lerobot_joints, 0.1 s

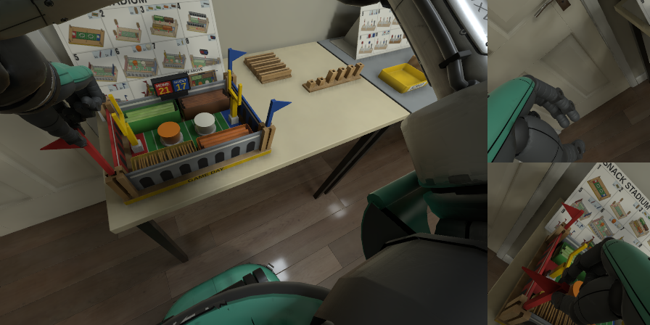R joints 121 13 -96 113 70 -88 100, 422 85 220, 6 -1 -100, 100 3 6, 0, tips 22 38 124, 21 59 126, 7 43 74, -10 40 66, -22 39 60. L joints 95 104 -60 120 94 -78 19, 401 420 292, -2 -2 -100, -100 0 2, 22, tips 15 -28 124, 24 -65 126, 6 -65 126, -10 -40 66, -21 -39 59. Torso joints 224. Base. Head -26 48. Camera 132 -34 463, 49 -29 -82, -43 -90 7
{"right_j1.pos": 121.3, "right_j2.pos": 12.8, "right_j3.pos": -95.9, "right_j4.pos": 113.2, "right_j5.pos": 70.3, "right_j6.pos": -87.7, "right_j7.pos": 100.0, "right_grip.pos": 0, "right_thumb_x.pos": 21.8, "right_thumb_y.pos": 38.5, "right_thumb_z.pos": 124.3, "right_index_x.pos": 21.4, "right_index_y.pos": 58.7, "right_index_z.pos": 125.6, "right_middle_x.pos": 6.6, "right_middle_y.pos": 43.3, "right_middle_z.pos": 73.8, "right_ring_x.pos": -9.9, "right_ring_y.pos": 40.3, "right_ring_z.pos": 66.1, "right_little_x.pos": -21.6, "right_little_y.pos": 38.9, "right_little_z.pos": 59.6, "left_j1.pos": 95.0, "left_j2.pos": 104.2, "left_j3.pos": -60.2, "left_j4.pos": 120.3, "left_j5.pos": 94.3, "left_j6.pos": -77.9, "left_j7.pos": 18.6, "left_grip.pos": 23, "left_thumb_x.pos": 15.4, "left_thumb_y.pos": -28.2, "left_thumb_z.pos": 124.3, "left_index_x.pos": 23.6, "left_index_y.pos": -64.9, "left_index_z.pos": 125.6, "left_middle_x.pos": 6.2, "left_middle_y.pos": -65.4, "left_middle_z.pos": 125.5, "left_ring_x.pos": -10.4, "left_ring_y.pos": -40.3, "left_ring_z.pos": 65.7, "left_little_x.pos": -21.2, "left_little_y.pos": -39.5, "left_little_z.pos": 59.4, "t1.pos": 224.0, "forward.pos": 0.0, "left.pos": 0.0, "turn_left.pos": 0.0, "pan.pos": -26.0, "tilt.pos": 47.9}

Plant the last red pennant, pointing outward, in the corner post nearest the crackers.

{"right_j1.pos": 120.7, "right_j2.pos": 12.9, "right_j3.pos": -96.6, "right_j4.pos": 113.6, "right_j5.pos": 69.4, "right_j6.pos": -87.3, "right_j7.pos": 100.5, "right_grip.pos": 0, "right_thumb_x.pos": 21.8, "right_thumb_y.pos": 45.7, "right_thumb_z.pos": 122.4, "right_index_x.pos": 20.9, "right_index_y.pos": 52.3, "right_index_z.pos": 123.5, "right_middle_x.pos": 6.1, "right_middle_y.pos": 43.4, "right_middle_z.pos": 74.2, "right_ring_x.pos": -9.8, "right_ring_y.pos": 40.6, "right_ring_z.pos": 65.6, "right_little_x.pos": -21.4, "right_little_y.pos": 38.9, "right_little_z.pos": 58.8, "left_j1.pos": 95.0, "left_j2.pos": 104.2, "left_j3.pos": -60.2, "left_j4.pos": 120.3, "left_j5.pos": 94.3, "left_j6.pos": -77.9, "left_j7.pos": 18.6, "left_grip.pos": 23, "left_thumb_x.pos": 15.5, "left_thumb_y.pos": -28.1, "left_thumb_z.pos": 124.3, "left_index_x.pos": 23.6, "left_index_y.pos": -64.8, "left_index_z.pos": 125.6, "left_middle_x.pos": 6.2, "left_middle_y.pos": -65.4, "left_middle_z.pos": 125.6, "left_ring_x.pos": -10.5, "left_ring_y.pos": -40.4, "left_ring_z.pos": 65.8, "left_little_x.pos": -20.8, "left_little_y.pos": -39.5, "left_little_z.pos": 59.3, "t1.pos": 224.0, "forward.pos": 0.0, "left.pos": 0.0, "turn_left.pos": 0.0, "pan.pos": -26.0, "tilt.pos": 47.9}
